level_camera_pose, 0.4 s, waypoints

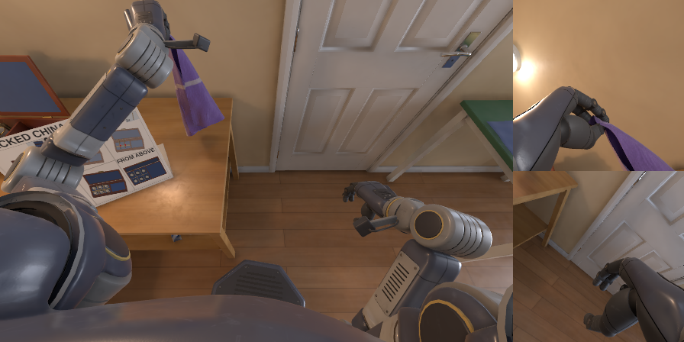R 258 507 189, 0 100 0, -10 0 99, 46, tips 14 16 124, 24 77 125, 7 77 125, -10 40 66, -21 39 60. L -237 258 561, -19 70 69, 20 72 -67, 0, tips 17 -50 121, 26 -56 125, 4 -47 122, -10 -43 56, -22 -41 51. Base. Head 9 59. Camera 1475, 0 86 52, 100 0 0
R565627297500600500490500599046t500500500i500500500m500500500r500500500l500500500 L441564390481570569520572433000t500500500i500500500m500500500r500500500l500500500 B500500500 E500500

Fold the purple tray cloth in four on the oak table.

Rt500501500i500499500 L445552387485568572515574434000t502481490i495516493m501506497r499500500
